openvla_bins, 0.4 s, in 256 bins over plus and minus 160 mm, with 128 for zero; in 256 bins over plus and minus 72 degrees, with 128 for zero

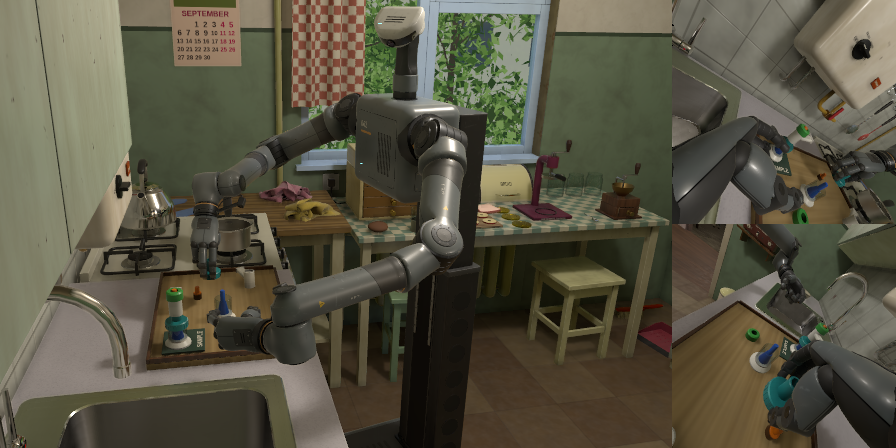R -319 117 1531, -2 96 28, 4 29 -96, 40, tips 16 18 123, 26 75 125, 6 75 124, -13 41 58. L -211 187 1238, -17 -13 98, 97 -19 14, 35, tips 17 -11 124, 27 -81 125, 6 -44 75, -13 -40 67. Camera 726, 2 -94 -33

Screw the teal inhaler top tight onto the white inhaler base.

130 115 114 128 104 120 68 128 128 128 128 128 128 128 128 128 128 129 127 128 128 128 128 128 128 92 128 128 128 128 128 128 128 128 128 128 128 128
